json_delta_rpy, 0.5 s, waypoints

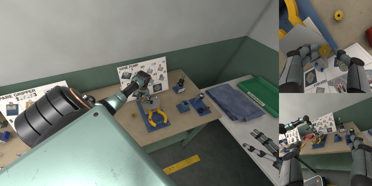R 600 -177 1147, 16 97 -16, 92 -21 -33, 126, tips 0 -75 146, 12 74 147, -12 74 147. L 491 418 971, 0 0 -100, -47 88 0, 38, tips 0 28 146, 12 -27 147, -12 -27 147. Base. Head 46 51. Camera 108 55 1701, 44 45 -77, 72 -70 0

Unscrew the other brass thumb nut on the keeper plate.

{"right": {"position": {"x": 0.0, "y": 0.0, "z": 0.1}, "rotation": {"roll": 0.0, "pitch": -0.1, "yaw": 0.0}}, "left": {"position": {"x": 0.4, "y": -0.7, "z": -2.0}, "rotation": {"roll": 0.0, "pitch": -0.1, "yaw": 0.1}, "grip": 0.21, "thumb": {"thumb_x": 0.0, "thumb_y": -10.7, "thumb_z": -3.0}, "index": {"index_x": 0.0, "index_y": 8.1, "index_z": -2.0}, "middle": {"middle_x": 0.0, "middle_y": 8.0, "middle_z": -2.0}}, "base": {"forward": 0.1, "left": 0.0, "turn_left": 0.0}}
